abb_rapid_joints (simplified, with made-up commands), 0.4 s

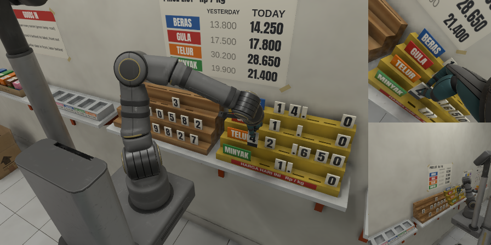R joints -44 20 -106 124 68 58 -92, 356 -238 1023, 7 1 -100, 100 -7 6, 0, tips 12 30 104, 14 44 106, 6 36 60. Torso joints 541. Base. Camera -345 -439 1585, 68 46 -57, 51 -86 -9
MoveAbsJ [-44.1,19.8,-106.4,123.5,67.7,57.6,-92.4], v10, fine, tool0;
g_MoveTo 0.0;
Set_thumb [12.5,29.8,104.4];
Set_index [13.8,44.5,105.7];
Set_middle [5.6,36.4,60.1];
Set_torso [541.5];
Set_base [0.0,0.0,0.0];

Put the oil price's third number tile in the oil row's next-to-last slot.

MoveAbsJ [-2.3,21.6,-73.8,111.5,69.3,62.3,-98.2], v500, fine, tool0;
Set_thumb [12.7,32.2,103.8];
Set_index [14.2,41.9,104.9];
Set_middle [5.6,36.4,60.0];
